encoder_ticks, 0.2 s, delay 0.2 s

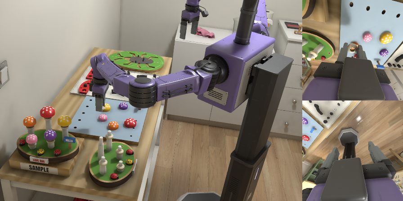R joints 149 43 58 115 99 103 -154, 397 -150 358, 0 0 -100, 0 -100 0, 94. L joints 99 80 74 105 -60 -99 85, 464 410 139, 1 0 -100, 49 -87 0, 31. Torso joints 821. Camera -463 1342 983, 49 -70 -52, -79 -61 8
3739,2535,2704,3361,3174,3223,300,94,3172,2955,2893,3247,1362,922,3020,31,821

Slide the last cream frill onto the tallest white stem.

3739,2535,2704,3361,3173,3223,300,94,3227,3204,2917,3335,1402,788,2927,21,821
